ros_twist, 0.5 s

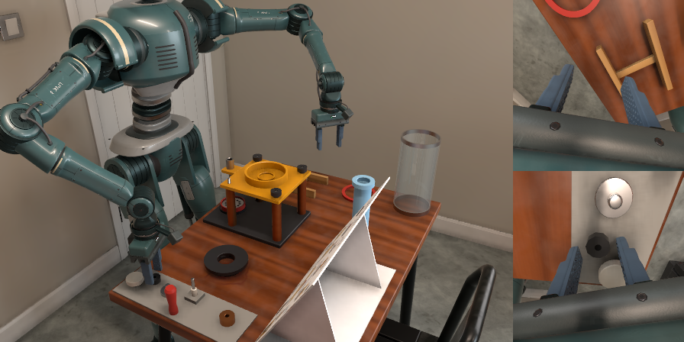R 296 -386 37, 0 0 -100, 34 -94 0, 42. L 469 280 152, 0 1 -100, -66 -75 -1, 58. Base. Camera 1029 -1023 818, -48 74 -47, 85 53 -4

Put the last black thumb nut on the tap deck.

right_twist: {linear: {x: 0.000, y: 0.001, z: -0.025}, angular: {x: 0.02, y: 0.00, z: -0.02}}
right_gripper: {position: 0.042}
left_twist: {linear: {x: 0.000, y: 0.000, z: 0.000}, angular: {x: 0.00, y: 0.00, z: 0.00}}
left_gripper: {position: 0.058}
cmd_vel: {linear: {x: 0.000, y: 0.000}, angular: {z: 0.000}}
